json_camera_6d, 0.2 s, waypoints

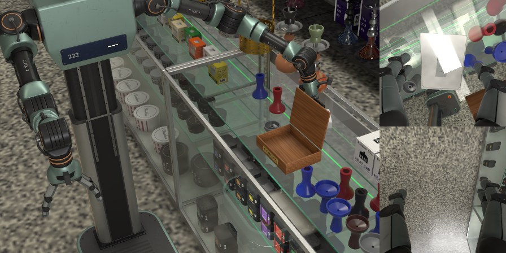R -321 209 1581, 7 81 58, 92 -28 28, 126, tips 0 -75 146, 12 74 147, -12 74 147. L 488 -62 2238, 30 78 55, -7 59 -80, 113, tips 0 66 146, 12 -64 147, -12 -64 147. Camera 2253, -7 -81 -58
{"right": {"position": [-0.321, 0.209, 1.581], "rotation": [-0.392, -0.512, 0.764, 0.917, -0.281, 0.282], "gripper": 0.126, "thumb": [0.000, -0.075, 0.146], "index": [0.012, 0.074, 0.147], "middle": [-0.012, 0.074, 0.147]}, "left": {"position": [0.488, -0.062, 2.238], "rotation": [0.952, -0.202, -0.231, -0.070, 0.590, -0.804], "gripper": 0.113, "thumb": [0.000, 0.066, 0.146], "index": [0.012, -0.064, 0.147], "middle": [-0.012, -0.064, 0.147]}}

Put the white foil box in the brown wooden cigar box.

{"right": {"position": [-0.321, 0.209, 1.581], "rotation": [-0.392, -0.512, 0.764, 0.917, -0.282, 0.282], "gripper": 0.126, "thumb": [0.000, -0.075, 0.146], "index": [0.012, 0.074, 0.147], "middle": [-0.012, 0.074, 0.147]}, "left": {"position": [0.485, -0.042, 2.253], "rotation": [0.953, -0.200, -0.227, -0.071, 0.584, -0.809], "gripper": 0.104, "thumb": [0.000, 0.065, 0.146], "index": [0.012, -0.063, 0.147], "middle": [-0.012, -0.063, 0.147]}}
